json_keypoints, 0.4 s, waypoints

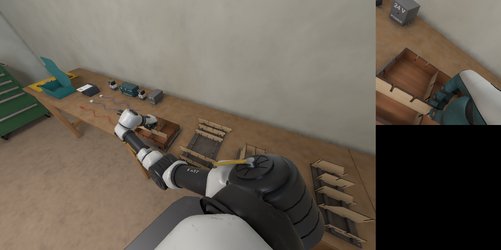R 611 -235 112, 6 -3 -100, 33 -94 5, 0, tips 15 39 124, 24 53 126, 6 54 125, -10 43 56, -22 42 51. Base. Head -42 46. Camera 53 -56 704, 52 -46 -73, -66 -75 0
{"arm": {"points": [604.4, -231.0, 231.6, 608.0, -225.4, 111.3, 614.7, -244.2, 112.3], "thumb": [15.4, 39.2, 124.1], "index": [23.9, 52.7, 125.9], "middle": [6.1, 53.8, 124.5], "ring": [-10.0, 43.2, 55.8], "little": [-21.8, 41.5, 50.8]}, "base": [0.0, 0.0, 0.000], "head": [-0.725, 0.808]}

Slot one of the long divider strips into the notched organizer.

{"arm": {"points": [601.8, -230.2, 219.4, 608.5, -225.0, 99.3, 614.8, -244.0, 100.5], "thumb": [17.4, 54.1, 118.6], "index": [21.7, 44.1, 122.7], "middle": [5.7, 47.5, 121.4], "ring": [-10.3, 42.6, 56.1], "little": [-21.4, 41.5, 50.8]}, "base": [-0.1, 0.0, 0.000], "head": [-0.724, 0.808]}
